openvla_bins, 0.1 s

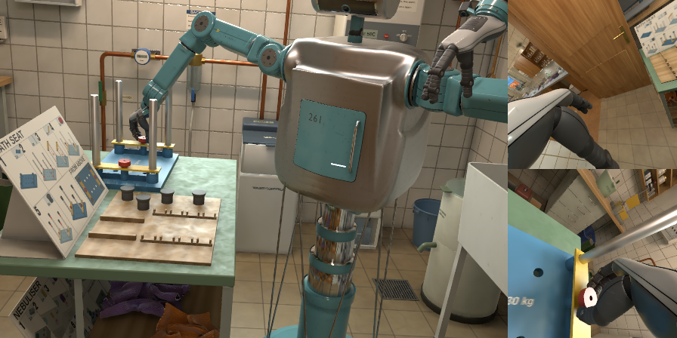R -410 -115 1844, 8 85 52, -79 -27 56, 37, tips 15 20 124, 21 72 125, 3 73 125. L 348 -136 889, -8 94 32, 81 -13 57, 96, tips 15 12 123, 21 -106 124, 4 -106 125. Base. Camera 610, 8 -94 -33

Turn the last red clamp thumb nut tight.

128 127 128 144 95 114 98 128 128 128 128 128 128 128 128 128 128 128 128 128 128 128 255 128 128 128 128 128 128 128 128 128 128 128 128
